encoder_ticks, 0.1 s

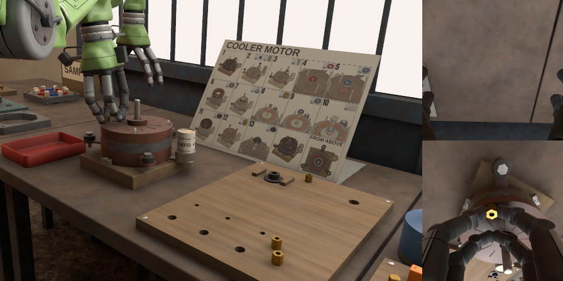R joints -54 -31 72 67 43 -139 58, 321 59 100, 13 -12 -98, 69 72 0, 7, tips 18 -12 146, 18 11 146, -18 6 146, -18 -5 145. L joints 18 -13 70 52 126 140 36, 483 328 125, 0 0 -100, -31 95 0, 126, tips 19 86 139, 18 -86 139, -18 -86 139, -18 87 139. Torso joints 730. Base. Camera 40 -710 307, 54 78 -30, 83 -55 6
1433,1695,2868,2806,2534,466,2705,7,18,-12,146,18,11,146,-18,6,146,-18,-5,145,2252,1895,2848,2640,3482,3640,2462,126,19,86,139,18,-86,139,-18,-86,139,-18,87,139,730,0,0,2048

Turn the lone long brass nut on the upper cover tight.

1443,1680,2968,2675,2570,450,3035,0,18,0,140,18,-9,137,-18,-11,137,-18,12,137,2252,1895,2849,2640,3482,3640,2462,126,19,87,139,18,-87,139,-18,-85,140,-18,87,139,730,0,0,2048
